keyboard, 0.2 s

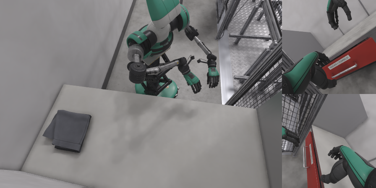R 302 989 602, 13 98 -14, 65 -19 -73, 70, tips 15 4 125, 21 89 125, 4 89 126, -13 89 121, -28 92 108. L 466 1107 690, -5 81 -58, 6 58 81, 60, tips 15 -9 125, 21 -84 125, 4 -84 126, -13 -85 122, -27 -87 109. Base. Camera 1950, -7 87 49, 100 8 0

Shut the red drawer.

R> r4 L> d2 r9 w11 i1 q1
